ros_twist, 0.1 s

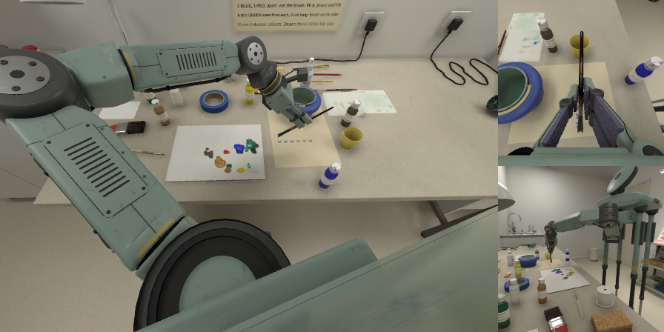R 576 -325 115, -26 -63 -74, -93 38 0, 8. Base. Head -20 57. Camera 221 -24 534, 51 -19 -84, -34 -94 0

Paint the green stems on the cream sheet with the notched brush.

twist: {linear: {x: 0.015, y: -0.018, z: -0.095}, angular: {x: -0.03, y: -0.02, z: 0.20}}
gripper: {position: 0.000}
cmd_vel: {linear: {x: 0.000, y: 0.000}, angular: {z: 0.00}}
head: {pan: 0.00, tilt: 0.00}
